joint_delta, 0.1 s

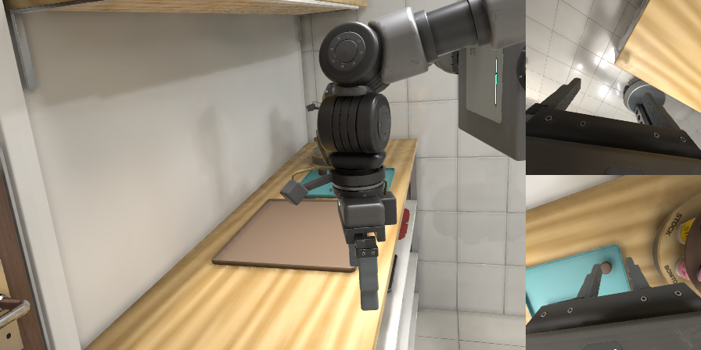R joints 89 82 -98 95 -64 -11 120, 473 -624 89, 32 -11 -94, -32 -95 0, 44. L joints 131 58 -143 93 -72 19 118, 480 540 182, 0 0 -100, 0 -100 0, 110. Torso joints 765. Base. Camera 549 1155 504, 8 -96 -27, -99 -5 -10

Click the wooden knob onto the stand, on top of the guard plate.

R478486467524553484502500 L498501500502502498501500 T502 B500500500
